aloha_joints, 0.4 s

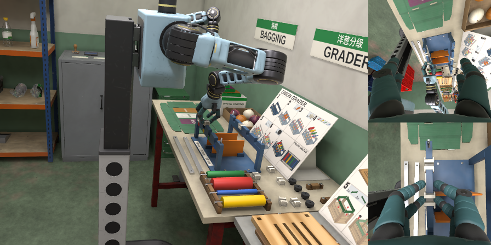R joints 82 5 -112 108 66 -47 111, 280 142 149, -2 43 -90, 100 1 -2, 14, tips 19 -15 131, 19 15 131, -19 16 131, -19 -16 131. L joints 138 100 -122 115 -67 104 12, 334 370 360, -8 -38 -92, 98 -21 0, 112, tips 19 66 131, 19 -66 131, -19 -66 131, -19 66 131. Torso joints 812. Base. Camera -126 -1148 620, 22 91 -35, 98 -20 10
[2.410, 1.752, -2.121, 2.011, -1.163, 1.818, 0.204, 1.00, 0.019, 0.066, 0.131, 0.019, -0.066, 0.131, -0.019, -0.066, 0.131, -0.019, 0.066, 0.131, 1.434, 0.093, -1.955, 1.893, 1.157, -0.814, 1.937, 0.13, 0.019, -0.015, 0.131, 0.019, 0.015, 0.131, -0.019, 0.016, 0.131, -0.019, -0.016, 0.131, 0.812, 0.000, 0.000, 0.000]

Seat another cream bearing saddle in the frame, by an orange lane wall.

[2.409, 1.753, -2.122, 2.012, -1.164, 1.816, 0.203, 1.00, 0.019, 0.066, 0.131, 0.019, -0.066, 0.131, -0.019, -0.066, 0.131, -0.019, 0.066, 0.131, 1.421, 0.069, -1.987, 1.871, 1.112, -0.802, 1.966, 0.13, 0.019, -0.015, 0.131, 0.019, 0.015, 0.131, -0.019, 0.004, 0.127, -0.019, -0.004, 0.127, 0.813, 0.000, 0.000, 0.000]
